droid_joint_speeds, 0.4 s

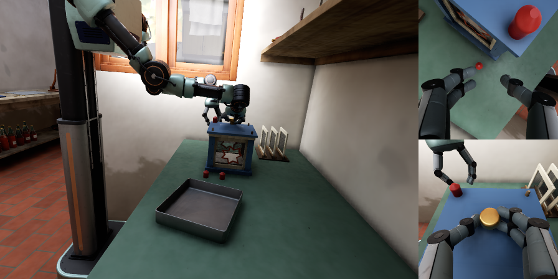R joints 37 -8 48 50 -83 -2, 593 39 239, -1 83 -55, 100 1 0, 20, tips 0 -18 144, 12 20 146, -12 18 145. L joints 11 8 92 26 -96 35, 504 213 180, 12 -31 -94, -85 -52 6, 37, tips 0 28 145, 12 -27 146, -12 -27 147. Torso joints 872. Base. Camera 484 -992 437, 1 96 -28, 100 2 7

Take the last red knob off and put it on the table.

[0.00, 0.00, 0.01, 0.00, 0.00, 0.00, 0.96, 0.000, 0.000, 0.000, 0.000, 0.000, 0.000, 0.000, 0.000, 0.000, 0.23, -0.24, 0.26, -0.10, -0.55, -0.20, 0.70, 0.000, 0.000, 0.000, 0.000, 0.000, 0.000, 0.000, 0.000, 0.000, 0.000, 0.000, 0.000, 0.000]
